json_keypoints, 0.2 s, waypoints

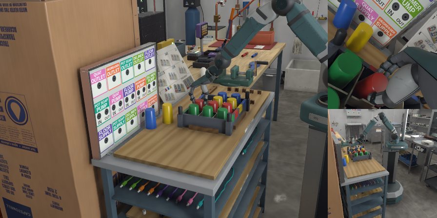R 196 -572 113, 0 0 -100, 21 -98 0, 40, tips 15 18 125, 24 73 125, 7 73 126. Base. Camera 1341 450 689, -62 -69 -37, -73 68 -5
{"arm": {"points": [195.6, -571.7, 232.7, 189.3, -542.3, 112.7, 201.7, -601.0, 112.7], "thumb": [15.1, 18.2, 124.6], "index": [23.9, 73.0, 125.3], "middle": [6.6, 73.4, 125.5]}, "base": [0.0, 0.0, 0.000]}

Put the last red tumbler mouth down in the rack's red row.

{"arm": {"points": [196.1, -571.1, 233.4, 188.5, -535.6, 113.3, 203.9, -607.1, 113.5], "thumb": [15.1, 12.5, 124.7], "index": [23.9, 80.5, 125.4], "middle": [6.6, 80.9, 125.6]}, "base": [0.1, 0.0, 0.000]}
